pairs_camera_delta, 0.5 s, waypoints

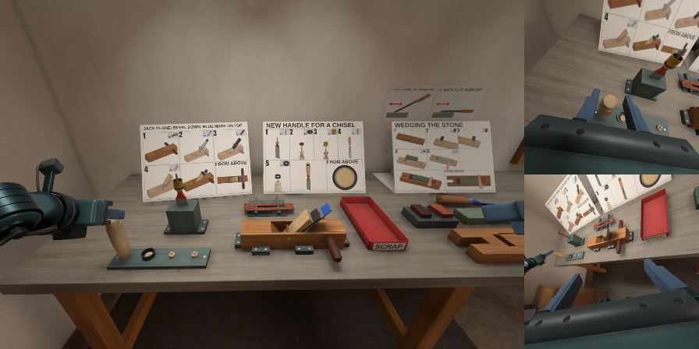R 333 62 274, -51 28 81, 85 25 46, 110. L -358 94 477, -6 22 97, 100 -4 7, 42. Base. Camera 451, 0 -90 -45

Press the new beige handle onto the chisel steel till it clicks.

L: position x=+0 y=+13 z=+10 grip=-4 | base forward=+0 left=+0 turn_left=+0.0
